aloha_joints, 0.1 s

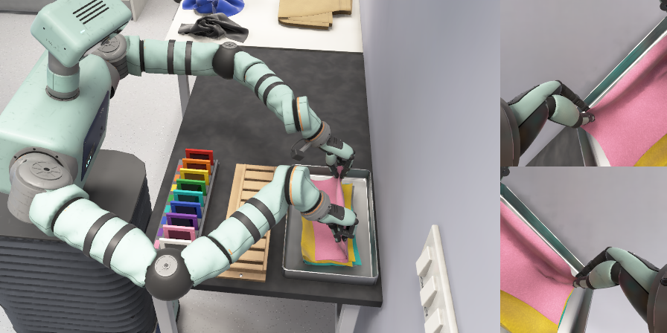R joints 84 47 -53 82 70 -85 77, 711 -159 74, 10 0 -99, 99 -2 10, 0, tips 12 33 106, 15 45 106, 6 38 53. L joints 97 33 -67 70 71 -83 86, 715 34 76, 11 0 -99, -99 1 -11, 0, tips 13 -31 105, 15 -43 105, 6 -37 53. Torso joints 136. Base. Camera 580 -878 973, -7 71 -70, 100 9 0
[1.697, 0.571, -1.167, 1.221, 1.235, -1.448, 1.498, 0.00, 0.013, -0.031, 0.105, 0.015, -0.043, 0.105, 0.006, -0.037, 0.053, 1.464, 0.829, -0.918, 1.433, 1.215, -1.486, 1.348, 0.00, 0.012, 0.033, 0.106, 0.015, 0.045, 0.106, 0.006, 0.038, 0.053, 0.136, 0.000, 0.000, 0.000]

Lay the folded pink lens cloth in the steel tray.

[1.682, 0.543, -1.172, 1.160, 1.191, -1.386, 1.463, 0.01, 0.014, -0.043, 0.101, 0.016, -0.032, 0.101, 0.006, -0.037, 0.054, 1.454, 0.801, -0.924, 1.375, 1.165, -1.425, 1.311, 0.00, 0.014, 0.048, 0.100, 0.016, 0.034, 0.101, 0.006, 0.037, 0.053, 0.136, 0.000, 0.000, 0.000]
